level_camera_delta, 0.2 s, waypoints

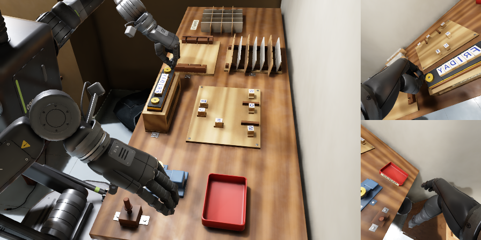R -100 486 353, 0 100 0, 98 0 -19, 96, tips 15 -12 123, 21 106 124, 4 106 125, -13 107 122, -28 104 102. L -72 568 943, 1 100 3, -99 1 14, 0, tips 17 -53 116, 21 -58 126, 5 -41 117, -11 -43 56, -22 -42 51. Base. Camera 1480, -4 66 75, 100 6 0

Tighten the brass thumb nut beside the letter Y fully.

R500501497500500500500 L499499496500491500500t501490495i498524490m500502500r501501500l501501500 B500500499
